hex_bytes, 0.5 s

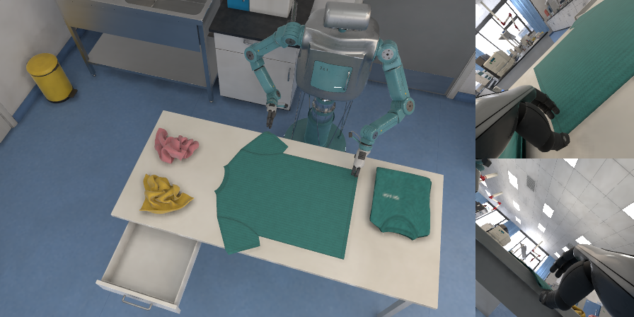R 129 1848 1344, -18 47 -86, -10 -88 -46, 40, tips 15 19 124, 21 74 125, 4 74 125. L 559 1826 1035, 0 100 0, 29 0 96, 40, tips 15 -19 124, 21 -74 125, 4 -74 125. Base. Camera 2678, -3 85 52, 100 3 0

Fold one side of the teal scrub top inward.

8147C98A380080A7F795B80080080080080080080080080080C7EE8358397FC80095C800800800800800800800800800800800800
